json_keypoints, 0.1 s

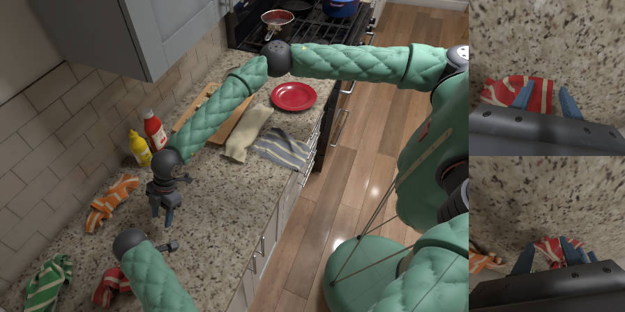R 856 342 514, 14 40 -91, -95 32 0, 50. L 799 500 479, 0 1 -100, -46 89 1, 50. Base. Camera 411 681 1366, 27 -58 -76, -94 -33 -8
{"right": {"points": [839.2, 293.5, 623.2, 888.9, 330.4, 514.5, 822.3, 352.7, 514.4]}, "left": {"points": [799.1, 499.8, 599.0, 782.4, 531.4, 479.3, 814.9, 469.6, 478.8]}, "base": [0.0, 0.0, 0.000]}

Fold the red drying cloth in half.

{"right": {"points": [839.5, 293.4, 622.9, 889.2, 330.3, 514.3, 822.6, 352.7, 514.2]}, "left": {"points": [805.8, 493.8, 595.0, 788.8, 525.1, 475.2, 821.7, 463.6, 474.8]}}
